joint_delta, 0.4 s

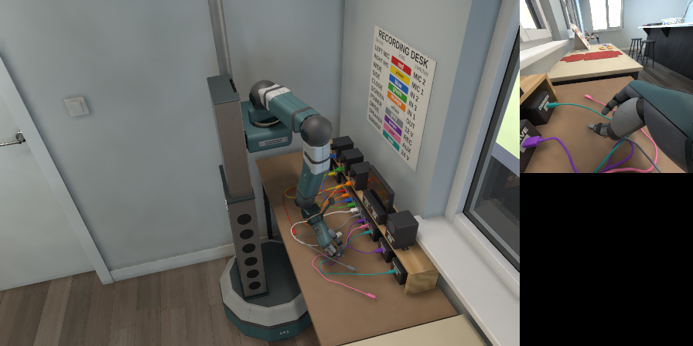R joints 74 82 117 -74 59, 221 -421 83, 63 -31 -71, -46 -89 -1, 11, tips 15 28 125, 16 65 126, 6 44 74. Torso joints 804. Base. Camera -186 -1339 1219, 11 79 -60, 97 -21 -9

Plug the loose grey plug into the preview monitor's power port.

R525549408541488500t500500500i500500500m500500500 B500500500
